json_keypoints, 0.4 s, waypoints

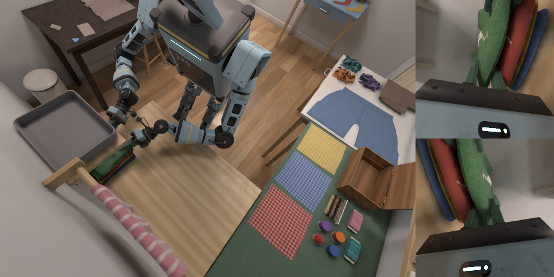R 568 -120 857, 92 27 -27, 29 -3 96, 24. L 575 -8 854, 89 -35 -28, -30 -1 -95, 26. Base. Camera 695 449 1709, -44 -19 -87, -61 78 14
{"right": {"points": [457.1, -152.1, 889.1, 561.6, -119.2, 835.4, 574.3, -120.3, 877.7]}, "left": {"points": [467.3, 34.6, 886.7, 567.8, -7.9, 831.7, 581.4, -7.7, 875.4]}, "base": [0.0, 0.0, 0.000]}

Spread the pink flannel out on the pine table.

{"right": {"points": [461.0, -152.7, 899.8, 563.4, -119.6, 839.1, 580.3, -121.1, 894.8]}, "left": {"points": [470.3, 34.5, 896.6, 568.8, -8.0, 835.5, 586.2, -7.7, 890.7]}}
